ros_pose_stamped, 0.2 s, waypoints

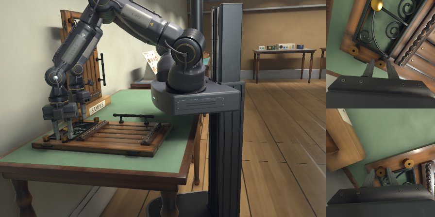R 514 -86 47, 0 0 -100, -81 59 0, 34. L 536 169 48, 0 0 -100, -100 -1 0, 34. Base. Camera 300 1126 385, -14 -95 -26, -99 16 -4
right_pose: {position: {x: 0.5145, y: -0.0861, z: 0.0470}, orientation: {x: -0.451, y: 0.892, z: -0.001, w: 0.001}}
right_gripper: {position: 0.0343}
left_pose: {position: {x: 0.5362, y: 0.1695, z: 0.0475}, orientation: {x: 0.710, y: -0.704, z: 0.000, w: 0.000}}
left_gripper: {position: 0.0345}
base: {forward: 0.0000, left: 0.0000, turn_left: 0.000}

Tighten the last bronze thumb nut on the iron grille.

right_pose: {position: {x: 0.5144, y: -0.0861, z: 0.0470}, orientation: {x: -0.452, y: 0.892, z: -0.001, w: 0.000}}
right_gripper: {position: 0.0273}
left_pose: {position: {x: 0.5361, y: 0.1694, z: 0.0469}, orientation: {x: 0.711, y: -0.703, z: -0.001, w: 0.001}}
left_gripper: {position: 0.0275}
